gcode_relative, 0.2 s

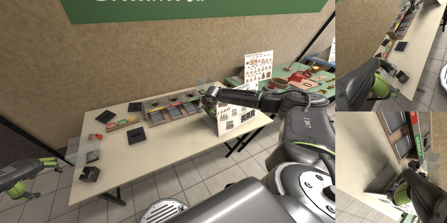R 444 -494 134, -45 -48 -75, 87 -3 -49, 0, tips 13 36 123, 23 42 123, 5 44 121, -10 43 56, -22 43 52. L 332 300 254, 0 0 -100, -82 58 0, 59, tips 15 -10 125, 24 -84 125, 6 -84 126, -10 -40 66, -22 -39 60. Base. Head -21 45. Camera 97 -30 674, 66 -26 -71, -37 -93 0

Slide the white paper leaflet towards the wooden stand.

T1 G91 G1 X2.0 Y30.0 Z-0.1
T2 G91 G1 X0.4 Y0.2 Z-0.2 A0.0 B0.0 C0.0 S58.9
